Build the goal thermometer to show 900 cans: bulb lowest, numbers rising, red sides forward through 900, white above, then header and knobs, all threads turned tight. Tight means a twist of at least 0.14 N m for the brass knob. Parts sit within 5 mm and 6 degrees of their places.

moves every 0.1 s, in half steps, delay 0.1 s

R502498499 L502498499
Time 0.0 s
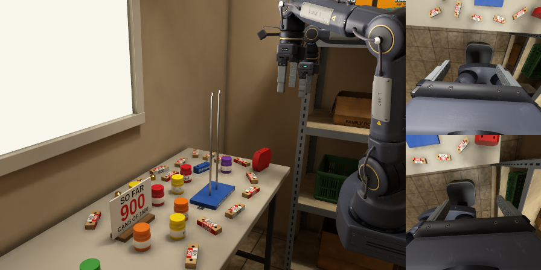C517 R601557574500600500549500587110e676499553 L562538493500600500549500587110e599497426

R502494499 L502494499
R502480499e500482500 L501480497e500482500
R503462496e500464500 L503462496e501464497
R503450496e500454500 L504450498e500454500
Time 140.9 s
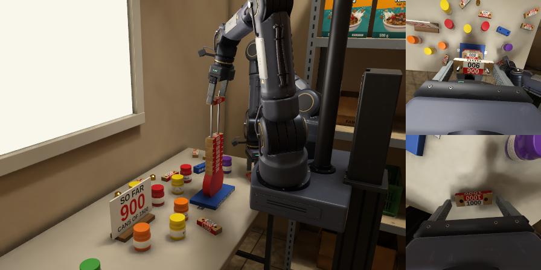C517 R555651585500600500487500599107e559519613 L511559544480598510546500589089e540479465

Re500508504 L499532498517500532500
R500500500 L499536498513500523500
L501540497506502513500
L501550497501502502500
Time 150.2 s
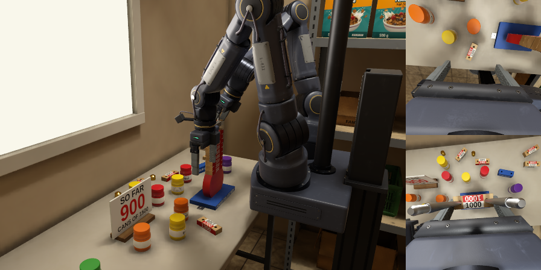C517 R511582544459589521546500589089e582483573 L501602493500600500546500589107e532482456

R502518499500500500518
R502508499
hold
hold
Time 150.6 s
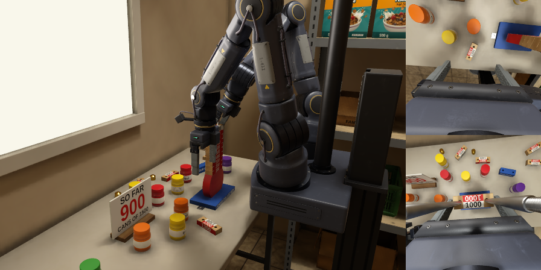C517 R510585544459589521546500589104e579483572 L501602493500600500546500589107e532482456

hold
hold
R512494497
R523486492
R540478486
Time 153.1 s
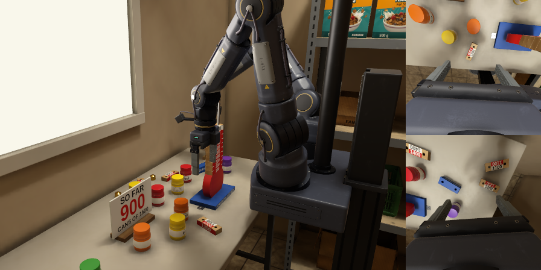C517 R506614636492600500511501599107e571507610 L501602493500600500546500589107e532482456

R444558594501488488500
R449568582501492493500
R457572566500494496500
R471568544
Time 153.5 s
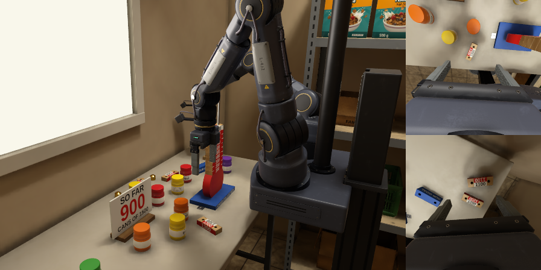C517 R495627655499600499503501600107e556530618 L501602493500600500546500589107e532482456

R482560523
R491542509
R496524502
hold
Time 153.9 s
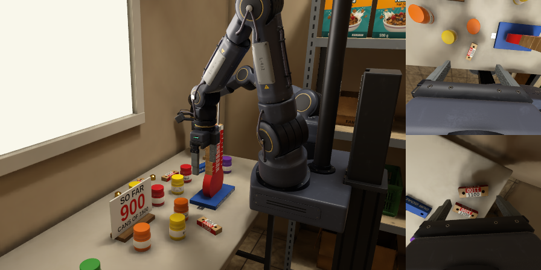C517 R492639660500600499502501600107e550547619 L501602493500600500546500589107e532482456

R502502499
hold
R501498497
hold
hold
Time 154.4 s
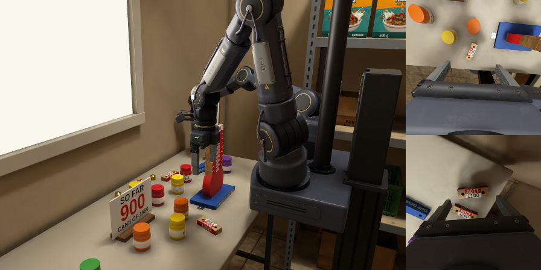C517 R491639660500600500502500600107e550547619 L501602493500600500546500589107e532482456

hold
R498496496
hold
R500498496
hold
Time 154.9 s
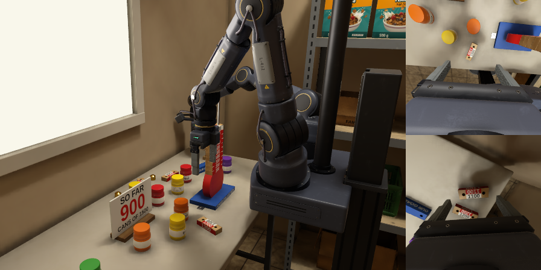C517 R491639659500600500502500600107e550547619 L501602493500600500546500589107e532482456

hold
R502512499
R502530499
R502546499
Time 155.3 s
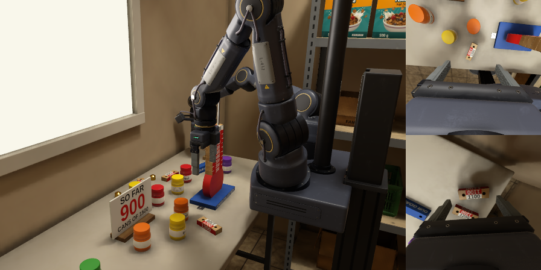C517 R491641659500600499502501600107e549548619 L501602493500600500546500589107e532482456

R502552499
R502546499
R502534499
R501516497
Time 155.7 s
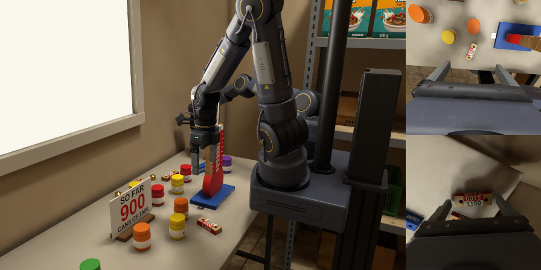C517 R491652659500600499502501600107e548555619 L501602493500600500546500589107e532482456

hold
hold
R502498499502500499477
hold
hold
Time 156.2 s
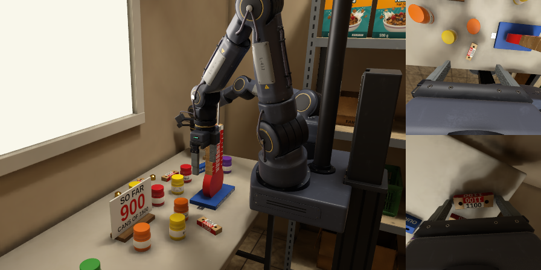C517 R491653659500600500502500600107e547557619 L501602493500600500546500589107e532482456

hold
hold
hold
hold
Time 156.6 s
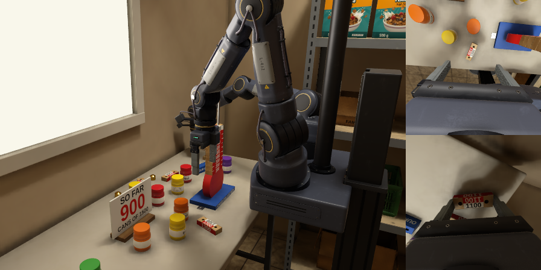C517 R491653659500600500502500600089e547557619 L501602493500600500546500589107e532482456

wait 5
R502498499
hold
hold
R502488499
R501474497
R502452495
R502430490
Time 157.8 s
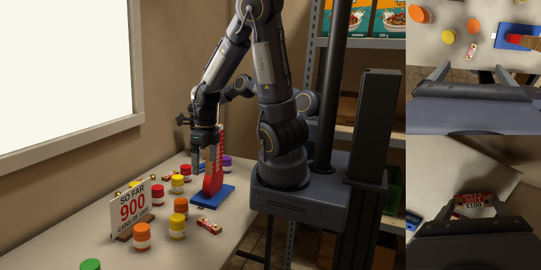C517 R491650659500600500502500600089e548555619 L501602493500600500546500589107e532482456

R504408480500502500500
R506388471500504500500e526410495
R510380458500506500500
R511378447498510501500
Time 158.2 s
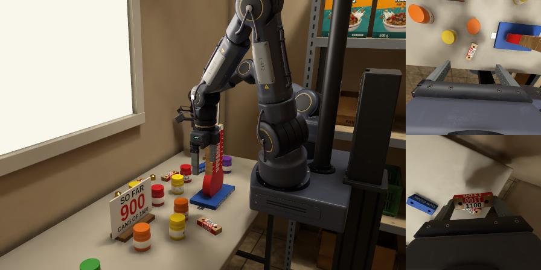C517 R492630655500600501504499600089e552539618 L501602493500600500546500589107e532482456

R511380433498512501500
R513384426499512498500
R516388418499514498500
R517396416499514498500
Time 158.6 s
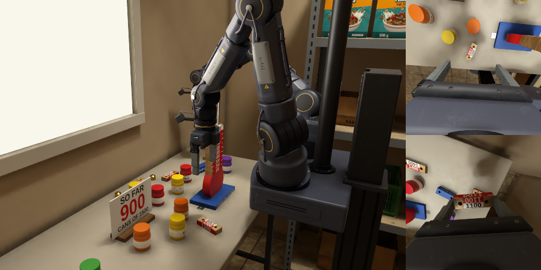C517 R494605641500600501512499599089e559517611 L501602493500600500546500589107e532482456

R516398409500514500500
R516402405500512500500
R518408404497512499500
R519412401497514499500
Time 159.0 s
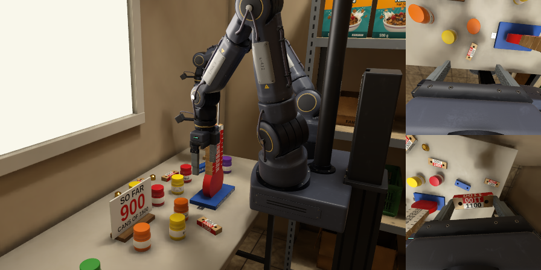C517 R498584622500600501522499598089e568501601 L501602493500600500546500589107e532482456

R518412395500514500500
R519414392500512500500
R520418394499512498500
R519418392497514499500
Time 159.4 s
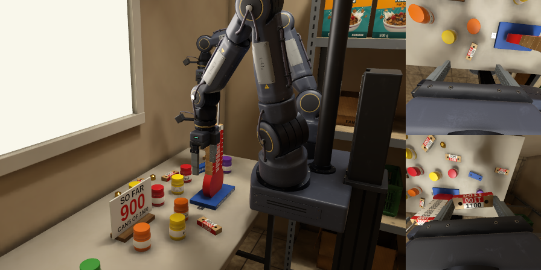C517 R501566600500600501532499595089e577491591 L501602493500600500546500589107e532482456

R518420391498514501500
R519426392500512500500
R521430387500512500500
R522432384499512498500
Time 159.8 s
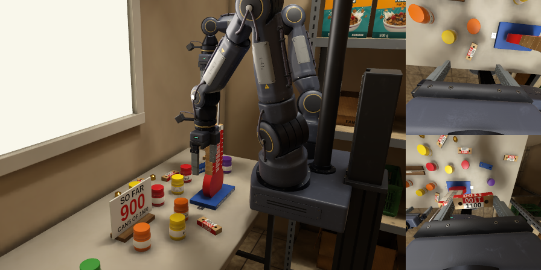C517 R505550577500600501541500591089e583486583 L501602493500600500546500589107e532482456

R520440385499508498500
R520450390500504500500
R518466404498502501500
R514478425
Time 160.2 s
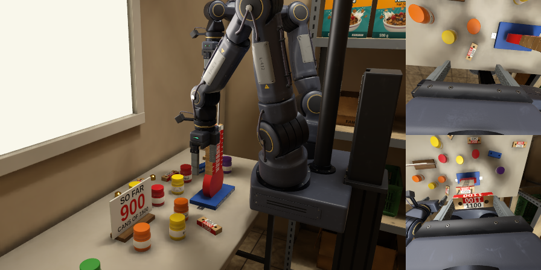C517 R509538554500600501546499589089e584483577 L501602493500600500546500589107e532482456

R511488447
R507494468
R504498485
hold
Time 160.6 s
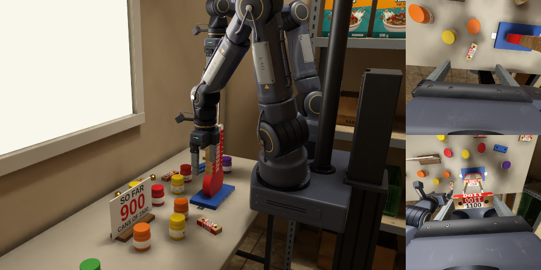C517 R511536544500600500546500589089e583483574 L501602493500600500546500589107e532482456

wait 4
R504500500
hold
hold
R503498501
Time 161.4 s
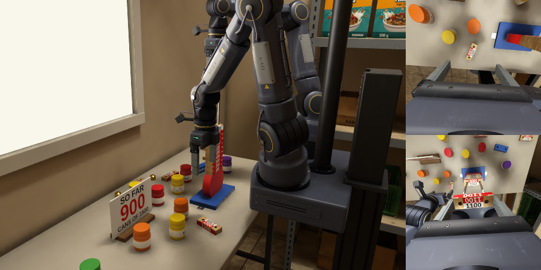C517 R511536544500600500546500589089e583483574 L501602493500600500546500589107e532482456

hold
R503502501
R502516499
R502534499
R504542500
R504542500
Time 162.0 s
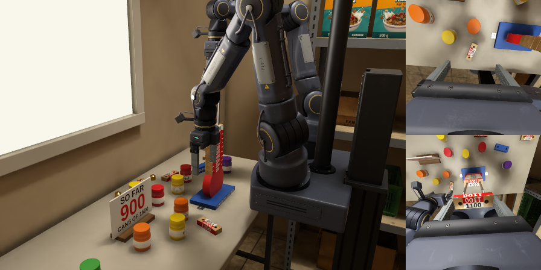C517 R511540544500600500546500589089e583483575 L501602493500600500546500589107e532482456

R504538500
R502532499
R502524499
R502518499
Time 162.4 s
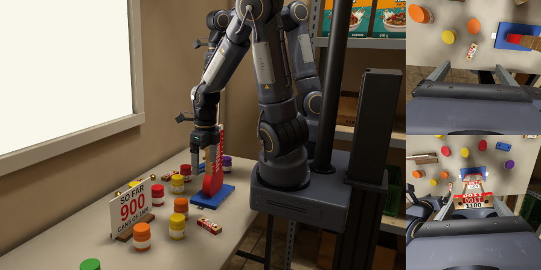C517 R511548544500600500546500589089e583483575 L501602493500600500546500589107e532482456

R503512501
R503510501
hold
hold
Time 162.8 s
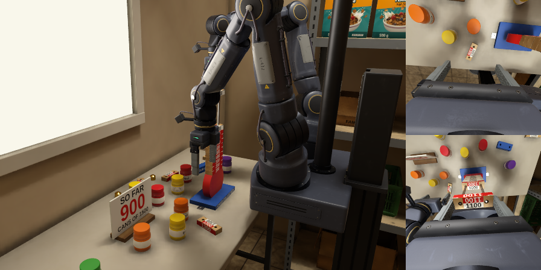C517 R511551544500600500546500589089e582483575 L501602493500600500546500589107e532482456

hold
R502508499502500504500
R502518499504500509500
R502524499511500519500
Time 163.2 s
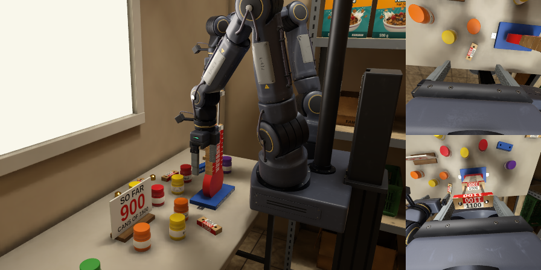C517 R511552544499600500546500589089e583483575 L501602493500600500546500589107e532482456

R502528499515500528500
R501530502517500532500
R501532502518500534500
R499530503518500534500
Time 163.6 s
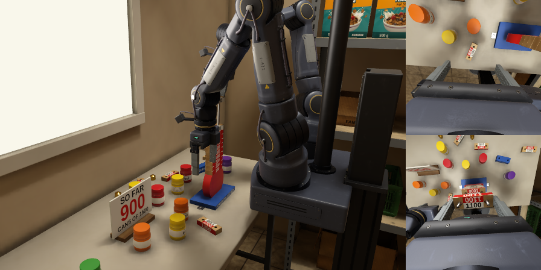C517 R511558544481598510546500589089e588482575 L502602493500600500546500589107e532482456

R500530500517500532500
R500532500512498525500
R500538500507498516500
R501546502502498504500
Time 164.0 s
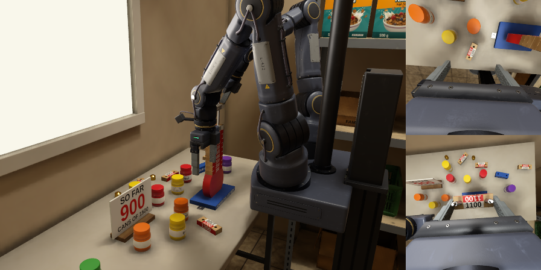C517 R511565544460589521546500589089e592481573 L502602493500600500546500589107e532482456

R503552501498500495500
R503548501
R502540499
R502532499
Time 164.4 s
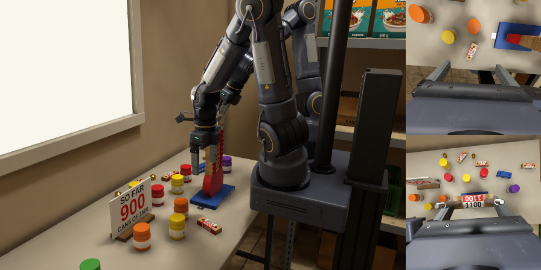C517 R511575544459589521546500589089e587481571 L501602493500600500546500589107e532482456

R502522499500500500518
R502510499
hold
hold
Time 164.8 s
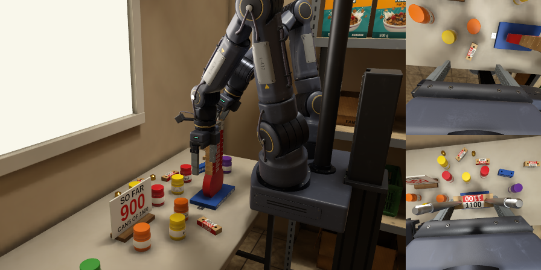C517 R511580544459589521546500589089e584482570 L501602493500600500546500589107e532482456

hold
hold
R503498501
hold
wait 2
